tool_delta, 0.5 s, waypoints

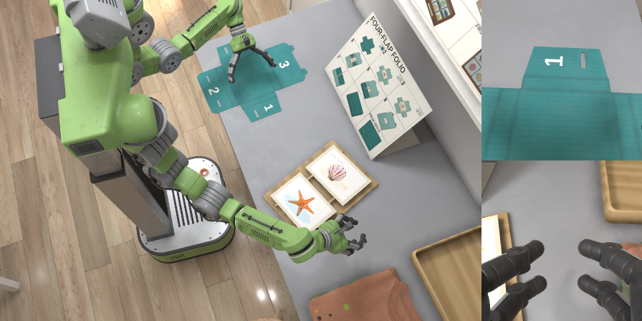R 246 1357 352, 68 67 30, 40 0 -91, 29, tips 18 -23 147, 18 23 146, -18 23 146, -18 -23 146. L -52 1449 994, 29 66 -69, -92 0 -39, 126, tips 18 84 141, 18 -84 141, -18 -84 140, -18 84 140. Base. Camera 1538, -6 91 40, 100 7 0

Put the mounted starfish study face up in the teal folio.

R500500500500500500501t500500500i500500500m500500500r500500500 L630463640509501492500t500500500i500500500m500499500r500500501 B500500500
